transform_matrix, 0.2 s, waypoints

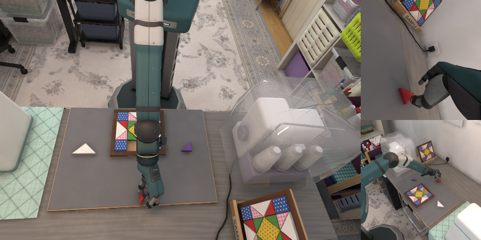R 771 230 49, 35 -24 -90, 70 71 8, 20, tips 15 22 124, 15 72 125, 6 43 74. Base. Camera 936 280 782, -56 -1 -83, -23 96 14
matrix: -0.622 0.698 0.355 0.771 0.660 0.711 -0.242 0.230 -0.421 0.084 -0.903 0.049; gripper: 0.020; thumb: 0.015 0.022 0.124; index: 0.015 0.072 0.125; middle: 0.006 0.043 0.074
base: 0.000 0.000 0.000

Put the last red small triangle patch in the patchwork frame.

matrix: -0.661 0.688 0.299 0.757 0.631 0.725 -0.275 0.223 -0.406 0.007 -0.914 0.045; index: 0.015 0.071 0.125; middle: 0.006 0.043 0.075
